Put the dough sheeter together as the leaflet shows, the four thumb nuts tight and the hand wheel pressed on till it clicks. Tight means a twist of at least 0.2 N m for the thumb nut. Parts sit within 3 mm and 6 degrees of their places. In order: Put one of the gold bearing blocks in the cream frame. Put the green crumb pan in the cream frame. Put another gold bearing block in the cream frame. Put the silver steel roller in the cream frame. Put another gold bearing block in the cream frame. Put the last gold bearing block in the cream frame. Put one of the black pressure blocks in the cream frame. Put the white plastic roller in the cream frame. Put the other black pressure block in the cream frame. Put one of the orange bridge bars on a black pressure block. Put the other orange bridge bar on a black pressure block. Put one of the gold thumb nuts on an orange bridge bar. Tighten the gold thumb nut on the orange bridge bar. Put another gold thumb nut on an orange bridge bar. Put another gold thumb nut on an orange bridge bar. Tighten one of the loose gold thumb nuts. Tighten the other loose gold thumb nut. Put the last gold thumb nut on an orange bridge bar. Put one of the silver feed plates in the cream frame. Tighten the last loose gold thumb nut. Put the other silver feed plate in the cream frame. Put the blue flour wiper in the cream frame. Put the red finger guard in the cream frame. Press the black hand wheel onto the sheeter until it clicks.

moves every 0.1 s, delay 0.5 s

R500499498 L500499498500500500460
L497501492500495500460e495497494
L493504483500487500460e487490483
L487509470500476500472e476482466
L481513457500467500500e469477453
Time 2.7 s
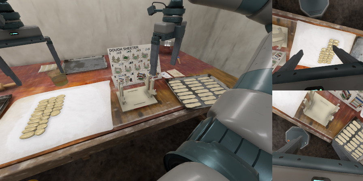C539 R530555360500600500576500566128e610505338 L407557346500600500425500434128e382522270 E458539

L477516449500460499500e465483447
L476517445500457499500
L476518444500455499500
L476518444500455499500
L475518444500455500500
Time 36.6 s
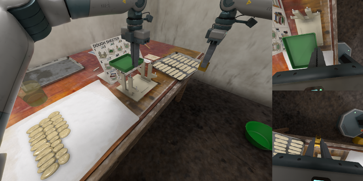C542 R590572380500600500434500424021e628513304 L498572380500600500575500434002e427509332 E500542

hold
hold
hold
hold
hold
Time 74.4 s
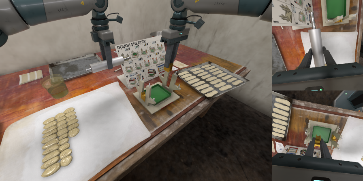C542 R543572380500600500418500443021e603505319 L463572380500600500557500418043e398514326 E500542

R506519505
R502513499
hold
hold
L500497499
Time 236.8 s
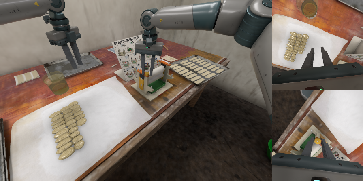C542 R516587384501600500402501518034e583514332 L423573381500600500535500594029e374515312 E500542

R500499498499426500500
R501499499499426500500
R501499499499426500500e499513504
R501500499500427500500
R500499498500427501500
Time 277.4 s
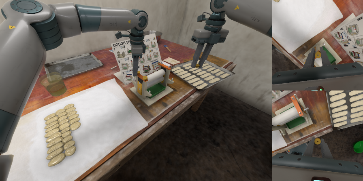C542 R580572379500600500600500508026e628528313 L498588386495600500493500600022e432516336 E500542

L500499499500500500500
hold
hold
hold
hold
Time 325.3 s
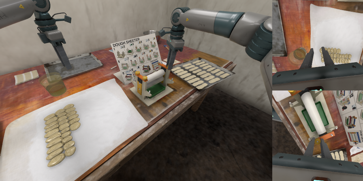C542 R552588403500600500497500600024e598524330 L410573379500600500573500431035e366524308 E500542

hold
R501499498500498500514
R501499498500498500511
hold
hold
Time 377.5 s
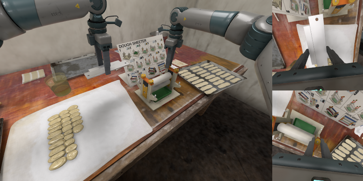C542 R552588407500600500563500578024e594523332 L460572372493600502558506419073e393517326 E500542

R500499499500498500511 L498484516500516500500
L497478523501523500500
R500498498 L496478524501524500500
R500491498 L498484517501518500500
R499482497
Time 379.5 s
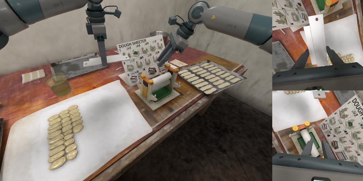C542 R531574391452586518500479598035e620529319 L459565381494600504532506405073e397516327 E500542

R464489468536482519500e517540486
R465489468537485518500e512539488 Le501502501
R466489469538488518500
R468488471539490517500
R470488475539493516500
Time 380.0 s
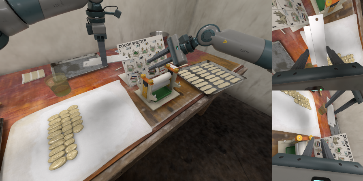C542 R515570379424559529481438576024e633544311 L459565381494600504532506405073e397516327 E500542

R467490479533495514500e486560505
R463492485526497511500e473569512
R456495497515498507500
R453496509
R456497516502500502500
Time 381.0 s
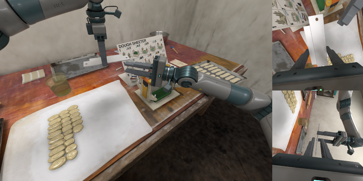C542 R486564366406501533499400500024e628582312 L459565381494600504532506405073e397516327 E500542

hold
hold
hold
hold
R499499498
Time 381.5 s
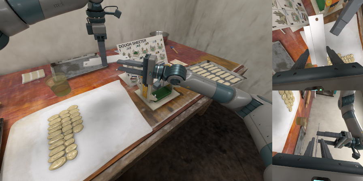C542 R478564370406500534500400500024e618586318 L459565381494600504532506405073e397516327 E500542

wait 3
R493499504501501500500
R486499510501502500500
R478499515
R474499517500502500500e471506515
R472499517e470502516
R471499517e470500516
R473499515e472498515
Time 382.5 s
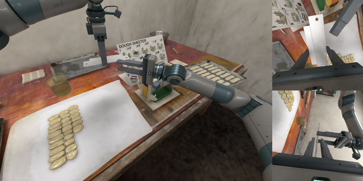C542 R477564371406500534500400500024e618587319 L459565381494600504532506405073e397516327 E500542

R476499513
R484499508
R492499504
hold
R500498499500500500476
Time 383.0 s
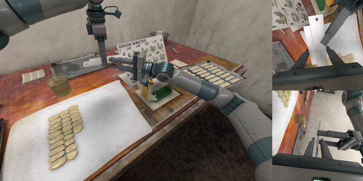C542 R467564378407500536500400500024e607589324 L459565381494600504532506405073e397516327 E500542

hold
R500500499
hold
hold
hold
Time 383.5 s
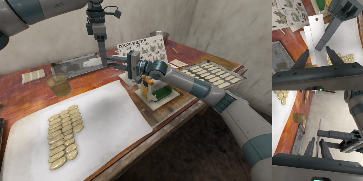C542 R462564381407500536500400500019e600589328 L459565381494600504532506405073e397516327 E500542

L501498498501500500514
L500498498500500500511
hold
L500499499
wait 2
L500494499e503495499
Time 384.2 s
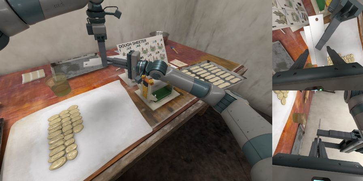C542 R462564381407500536500400500005e600589328 L459565381494600504532506406086e397516327 E500542

L500485498e505484495
L503473498e509477493
L508464498e516474494
R506498497 L522466498500500499500e526470496
R517499496500499500500 L542478498e539475502
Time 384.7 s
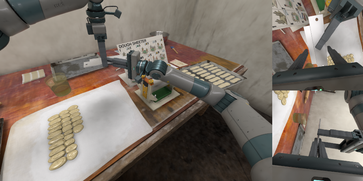C542 R462564381407500536500400500005e600589328 L459565381494600504532506405084e397516327 E500542

R528499494501498500500 L554489497500500499500
R534499492501497500500e540464491 L554497497500500499500
R536499491500497500500 L547498498
R535498491500496500500 L540499498500500499500
R532498492 L535499497
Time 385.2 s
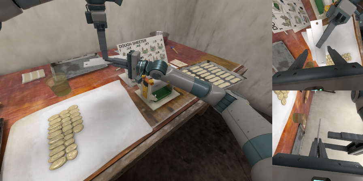C542 R462564381407500536500400500005e601589328 L462555381495600504532505405084e401507325 E500542

R531498495500498500500 L531499497500500499500
R529499495500499500500 L529499498
R527498493500498500500 L527499498500500499500
R526499492 L526499498500500499500
R529499492500497499500 L530499498
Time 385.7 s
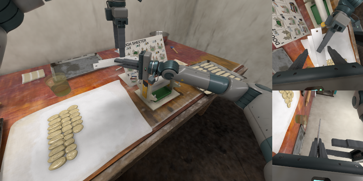C542 R475564378405500531500400499005e615576324 L482553380496600503532505405084e417502327 E500542

R542499490500496499500 L544499498499500499500
R556498488500494500500 L558499497499500498500
R567499486500494500500 L569500496
R571499485500493500500 L573500496500500498500
R570500485500493499500 L573499496500500498500
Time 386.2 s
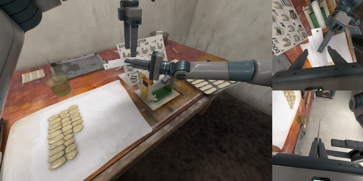C542 R488564377404499529501400500005e625548319 L494553380496600503532504405084e427502329 E500542

R569500485500493499500 L569501497500500498500
R569500485500494499500 L560506497500500498500
R569501486500494500500 L547510497
R565508487500494500500 L529509498
R555518489500494500500 L514507498
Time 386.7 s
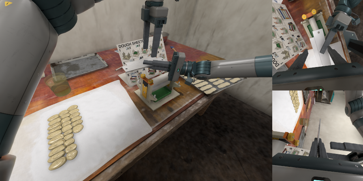C542 R512564372403499522501400500005e635532307 L519553379498600501533502405084e448504330 E500542

R537533493e511526494 L504510499
R520545496e506534504 L499518499
R508554499e501538512 L498533499
R502556501e496533516 L499544499
R498556501e492531520 L499550499e490522514
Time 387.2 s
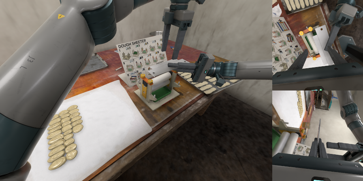C542 R540565366401499514500400500005e645527292 L540556378500600500533500405084e474509327 E500542

R496551503e489528521 L499546499e492520511
R493540507e487523522 L498531498
R490527512e485519523
R487515515
R487508515
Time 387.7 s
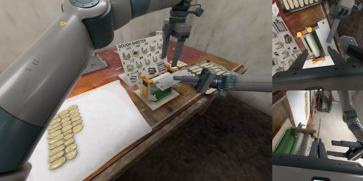C542 R548585365401500511500400500005e647538292 L541567378500600501533501405084e471513329 E500542

hold
R495500505
hold
hold
hold
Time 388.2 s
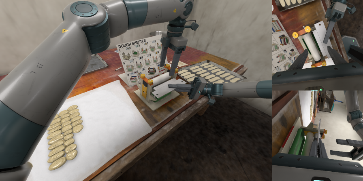C542 R545599370401500511500400500005e643547300 L541578378500600501533501405084e468517332 E500542

hold
L499499499
hold
R499498499
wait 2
R498498499
R498498499500499500500
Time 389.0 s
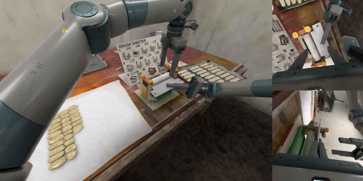C542 R543600372401500511500400500005e641548303 L541578378500600501533501405084e468517332 E500542

R497500498500498499500
R498502498
R498504498
R499505499
R499506499
R499506499
R499506499
R499506499
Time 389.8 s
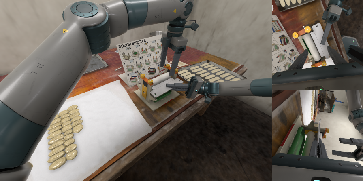C542 R543600372400501510499400500005e640548304 L541578378500600501533501405084e468517332 E500542

R499506499
R498506499
R498506499
R499506499
R499505499
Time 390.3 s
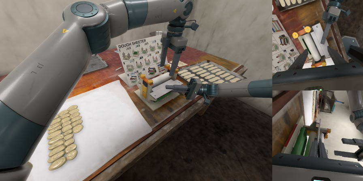C542 R543603372400501510499400500005e639549305 L541578378500600501533501405084e468517332 E500542

hold
hold
R499501499500500500500
hold
R499501499500500500515 L496499499
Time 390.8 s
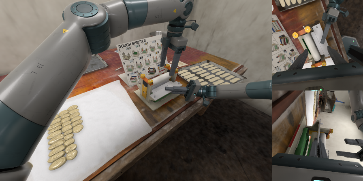C542 R543606372400501510499400500005e639551306 L541578378500600501533501405084e468517332 E500542

R499500499500500500509 L487498499
R499500499 L474497499
L457496499
R500498496 L444495498
R505498489 L435495499
R511499481 L432494499
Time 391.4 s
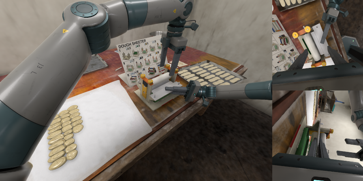C542 R543607372400500510500400500019e639552306 L540578378500600501533501405084e468517332 E500542

R517499474 L431494499
R519495471 L432494498
R516481475 L431494498
R511465481 L431495499499500500500e443499492
R506446488 L430495499
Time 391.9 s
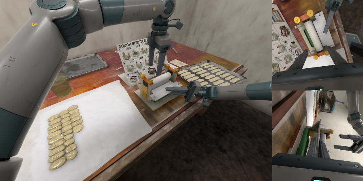C542 R544607370400500510500400500014e639552305 L522576379500600501533501405084e450514335 E500542

R503434493 L430495499
R502427495 L431495499
R501426501501501499500 L436495499
R501430517505507498500 L447496499
R501439538510513496500 L461497498
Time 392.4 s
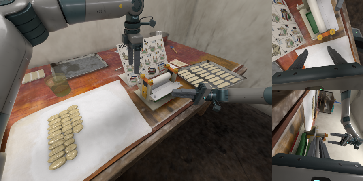C542 R550601361401500510500400500014e647549295 L494574379501600501533501405084e423513334 E500542

R502455561516521494500 L477498499
R503470578519527490500 L489498499
R506481587521530486500
R510486590520532482500
R516489589518533478500
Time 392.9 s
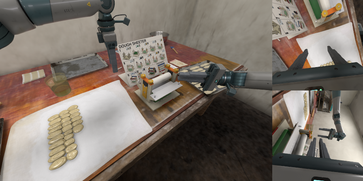C542 R552572363401502514498400497014e652536285 L469573379501600501533500405084e401514328 E500542

R520493584515533474500
R525499577510531469500
R527505566505528465500
R527511552500524462500
R526513537496521462500e443430524
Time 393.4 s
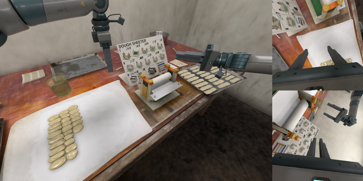C542 R554561395414509550476406476014e649531287 L465572379500600500533500405084e397514327 E500542

R520511521495514470500e452446517
R514510508493508477500e465465512
R509511500493504483500e475478509
R505509496493502487500e481485508
R503508496493501489500e483488507
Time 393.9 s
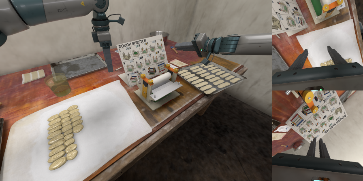C542 R564563424449534579430430485014e638517296 L465572379500600500533500405084e397514327 E500542

R502507496493500489500e485492508
R502507495493500489500e488496508
R500510488489498484500e493503509
R499514477482495477500e494509513
R495515462475490472500e494514516
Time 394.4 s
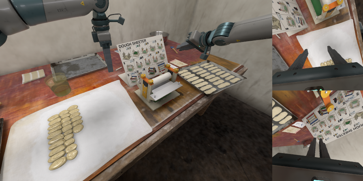C542 R569566427469552580412452497014e625502301 L465572379500600501533500405084e397514327 E500542

R491513450471485472500e492516519
R487509440469480474500e487511518
R485504436468476478500
R483500432468473481500
R481496430468471485500
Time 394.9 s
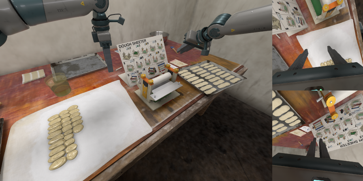C542 R570571423481570569404473501014e622500303 L465572379500600501532500405084e397514327 E500542

R482495435471473488500
R485494445475477492500
R490496462482484495500
hold
hold
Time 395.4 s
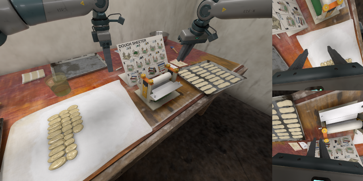C542 R565574399495596529403502476014e617502308 L465572379500600501533500405084e398514326 E500542

hold
hold
hold
hold
hold
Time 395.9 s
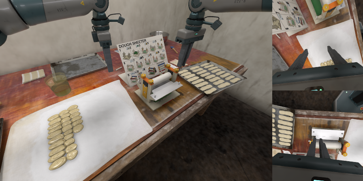C542 R560572382500600501413500451014e611501312 L465572379500600501533500405084e398514326 E500542

R501500499
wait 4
B498502503
B493506511
R498498498 B486511521
B478516531
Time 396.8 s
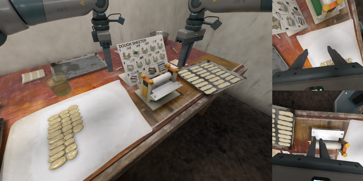C542 R560573381500600500413500451014e611501312 L465572379500600501533500405084e398514326 E500542

B471521541
B465525551
B459529559
B454532566
B450535572
B446537577
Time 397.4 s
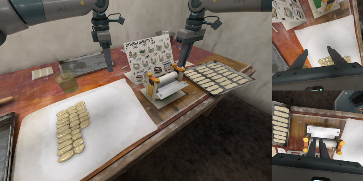C542 R560573381499600500413499451014e610500311 L464572379500600500533500405084e396514325 E500542

L499499498 B443539581
B441540583
B441540585
B441540585
B442539583
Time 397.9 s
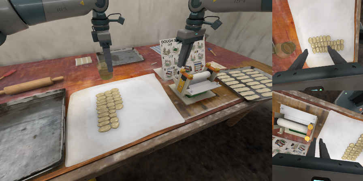C542 R560573381500600500413500451014e611501311 L465572379500600500533500405084e397514326 E500542

B444538579
B447536575
B451534571
B456531564
B461527556
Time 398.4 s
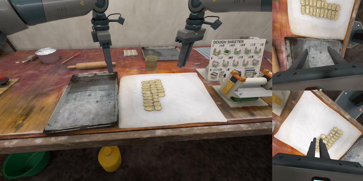C542 R560572381500600500413500451014e611501312 L465572379501600500533500405084e398514326 E500542

B467523547
B474519538
B481515528
B488509518
B496504509
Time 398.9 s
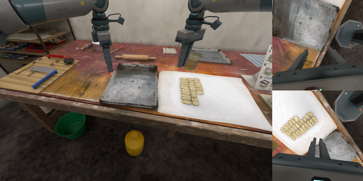C542 R560572382500600500413500451014e611501313 L465572379501600501533500405084e398514327 E500542

B503502504
B509503506
B514505511
B520507516
B526510521
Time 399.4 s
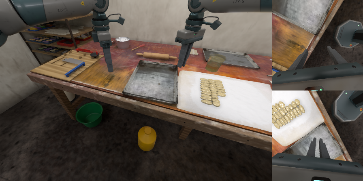C542 R560572382500600500413500451014e611501313 L465572380501600501533500405084e399514327 E500542

B532512526
B537514530
B541516533
B545518537
B549520540
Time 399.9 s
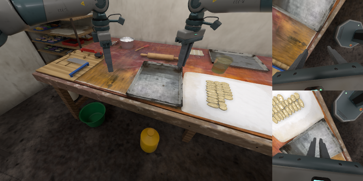C542 R560573382500600500413500451014e610501313 L465572380500600501533501405084e397514327 E500542

B552521543
B554522545
B556523547
B557524548
B558524549
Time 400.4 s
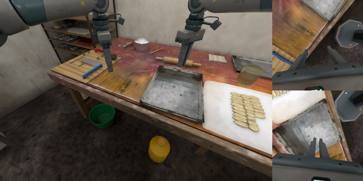C542 R560573382500600500413500451014e610501313 L465572379500600501533500405084e397514327 E500542

B558524549
B558523548
B556523546
B554522545
B552521543
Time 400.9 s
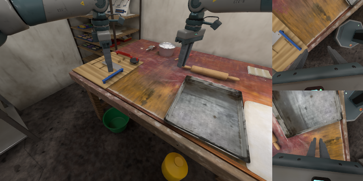C542 R560573382500600500413500451014e610501312 L465572379500600501533500405084e397514326 E500542

B549519541
B545518538
B541516534
B537514530
B532512526
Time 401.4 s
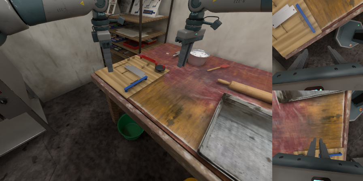C542 R560573381500600500413500451014e610501312 L465572379500600500533500405084e397514326 E500542

B526510522
B520508517
B515506512
B509503507
hold
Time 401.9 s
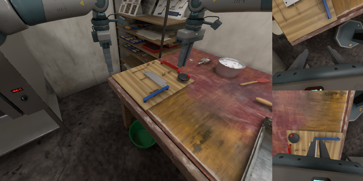C542 R560573381500600500413500451014e611501312 L465572379501600500533500405084e398514326 E500542

hold
hold
hold
hold
hold
